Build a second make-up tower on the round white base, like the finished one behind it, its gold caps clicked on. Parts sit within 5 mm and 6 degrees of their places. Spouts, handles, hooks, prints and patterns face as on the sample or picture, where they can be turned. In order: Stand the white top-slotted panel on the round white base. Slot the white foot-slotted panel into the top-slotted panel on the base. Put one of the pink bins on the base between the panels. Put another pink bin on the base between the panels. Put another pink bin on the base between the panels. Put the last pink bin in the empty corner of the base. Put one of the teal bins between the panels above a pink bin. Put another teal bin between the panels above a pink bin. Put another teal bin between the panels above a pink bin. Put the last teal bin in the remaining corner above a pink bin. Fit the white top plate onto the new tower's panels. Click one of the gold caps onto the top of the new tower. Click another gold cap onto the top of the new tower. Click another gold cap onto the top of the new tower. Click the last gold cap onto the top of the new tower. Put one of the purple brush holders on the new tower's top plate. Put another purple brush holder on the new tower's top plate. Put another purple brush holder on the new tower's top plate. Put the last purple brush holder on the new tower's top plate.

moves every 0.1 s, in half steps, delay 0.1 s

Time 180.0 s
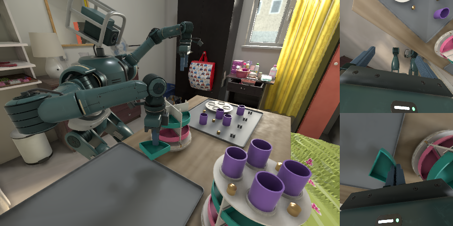C527 R492584364500600500511500599004e422540332 L524545490500600499474499404110e478501549

R526408549
R517410548
R518414558
R521424568e548448537
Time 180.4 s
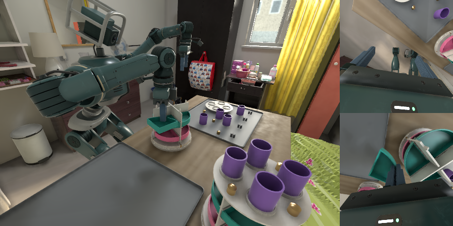C527 R497565375501600500512500599004e434531336 L524544490500600499474499404110e478501549

R525436580501502498500
R528448586501504498500
R531460593500506500500
R532472596500506500500
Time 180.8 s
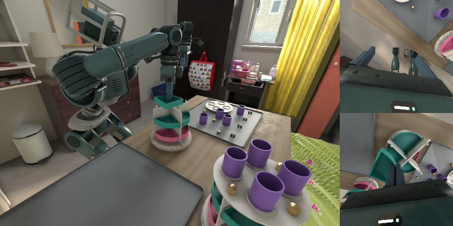C527 R503552393501600500514500599004e445521346 L524544490500600499474499404110e478501549

R533482598501506498500
R533494601501508498500
R534514597500510500500e550482567
R530534585500510500500e542492557
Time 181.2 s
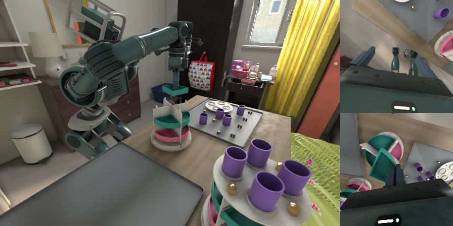C527 R509549414501600500520500598004e458515359 L524544490500600499474499404110e478501549

R521562560501510498500
R514584537503512499500
R507594511502510501500
R499590497500508500500
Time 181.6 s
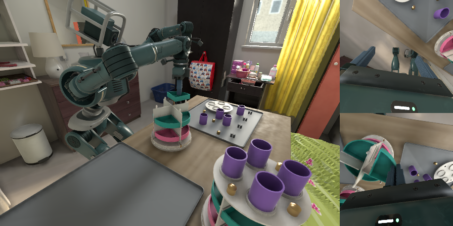C527 R514563426501600500528499596004e466517368 L524544490500600499474499404110e478501549

R495568490500506500500
R496546488500504500500
R500522493
hold
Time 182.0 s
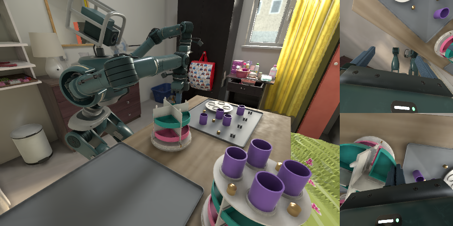C527 R513577424501600500532500595004e467523365 L524544490500600499474499404110e478501549

hold
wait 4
R495500490
R491502480
R491504478500502500500
